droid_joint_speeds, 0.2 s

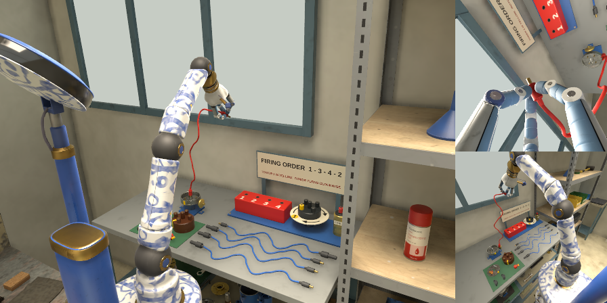R joints 3 16 16 44 -8 83 -111, 593 63 507, 62 6 -78, -42 87 -26, 9, tips 0 -7 145, 15 7 146, -12 7 145. Torso joints 479. Base. Camera -582 -724 879, 78 52 -36, 54 -84 -5

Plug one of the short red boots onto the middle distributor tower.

[0.00, 0.00, 0.00, -0.01, 0.00, 0.02, 0.00, 1.00, 0.000, 0.000, 0.000, 0.000, 0.000, 0.000, 0.000, 0.000, 0.000, 0.000, 0.000, 0.000, 0.00]
